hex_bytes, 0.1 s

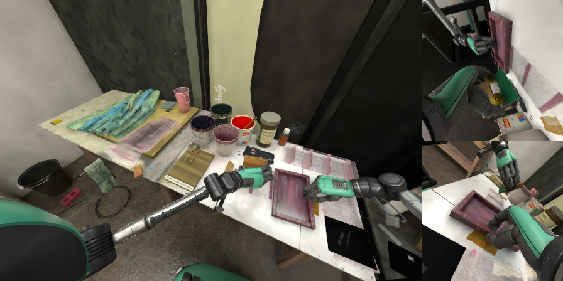R 368 569 253, -25 96 10, -90 -27 35, 9, tips 15 35 124, 24 58 126, 7 59 125, -10 42 56, -22 42 51. L 150 495 338, 29 44 85, -94 -1 33, 83, tips 16 0 124, 21 -98 125, 4 -98 125, -13 -97 122, -27 -92 108. Base. Camera 595, -3 69 72, 100 4 0

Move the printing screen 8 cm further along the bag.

80380080D800800800FFF8008008008008008008008008008008008008008008008008008008008008004A3800800800800800800800800800800800800800800800800800800
